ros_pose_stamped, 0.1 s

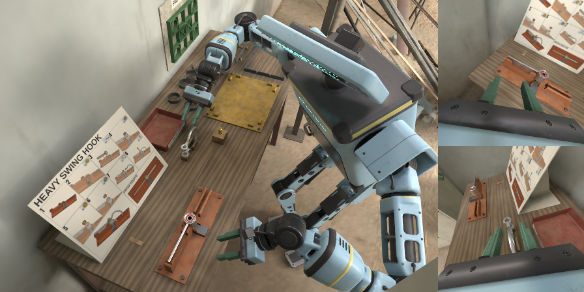R 513 -260 144, 60 57 -56, 69 -72 -1, 36. L 570 255 149, 76 -30 -57, -36 -93 0, 44. Base. Camera 698 565 1001, -22 -60 -77, -94 34 1
right_pose: {position: {x: 0.5129, y: -0.2603, z: 0.1443}, orientation: {x: -0.822, y: -0.325, z: -0.432, w: 0.178}}
right_gripper: {position: 0.0357}
left_pose: {position: {x: 0.5697, y: 0.2546, z: 0.1486}, orientation: {x: 0.872, y: -0.163, z: 0.454, w: 0.086}}
left_gripper: {position: 0.0438}
base: {forward: 0.0000, left: 0.0000, turn_left: 0.000}

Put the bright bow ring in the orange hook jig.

right_pose: {position: {x: 0.5125, y: -0.2465, z: 0.1293}, orientation: {x: -0.808, y: -0.355, z: -0.428, w: 0.193}}
left_pose: {position: {x: 0.5605, y: 0.2958, z: 0.1528}, orientation: {x: 0.880, y: -0.114, z: 0.457, w: 0.061}}
base: {forward: -0.0001, left: 0.0001, turn_left: 0.000}
